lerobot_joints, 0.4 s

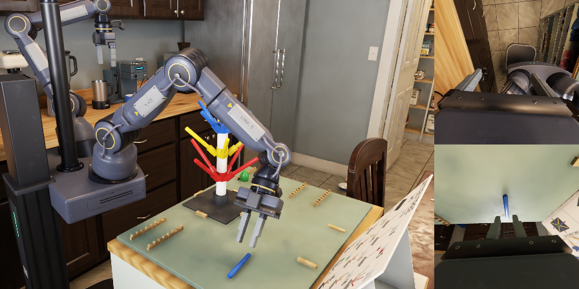R joints 66 33 4 82 -51 67 130, 146 -679 73, -56 -15 -81, 27 -96 -1, 26. L joints -33 -18 -6 99 -21 107 22, 251 249 408, 0 0 -100, 0 -100 0, 110. Torso joints 584. Base. Camera -404 -1168 580, 64 70 -33, 74 -67 2
{"right_j1.pos": 65.6, "right_j2.pos": 32.8, "right_j3.pos": 3.7, "right_j4.pos": 82.2, "right_j5.pos": -51.2, "right_j6.pos": 66.7, "right_j7.pos": 130.2, "right_grip.pos": 23, "left_j1.pos": -33.2, "left_j2.pos": -17.7, "left_j3.pos": -6.5, "left_j4.pos": 98.8, "left_j5.pos": -20.7, "left_j6.pos": 107.2, "left_j7.pos": 22.5, "left_grip.pos": 100, "t1.pos": 584.3, "forward.pos": 0.0, "left.pos": 0.0, "turn_left.pos": 0.0}

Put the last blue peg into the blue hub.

{"right_j1.pos": 65.7, "right_j2.pos": 33.5, "right_j3.pos": 3.5, "right_j4.pos": 81.7, "right_j5.pos": -50.9, "right_j6.pos": 66.5, "right_j7.pos": 130.6, "right_grip.pos": 23, "left_j1.pos": -33.2, "left_j2.pos": -17.7, "left_j3.pos": -6.5, "left_j4.pos": 98.8, "left_j5.pos": -20.7, "left_j6.pos": 107.2, "left_j7.pos": 22.5, "left_grip.pos": 100, "t1.pos": 584.3, "forward.pos": -0.1, "left.pos": 0.0, "turn_left.pos": 0.0}
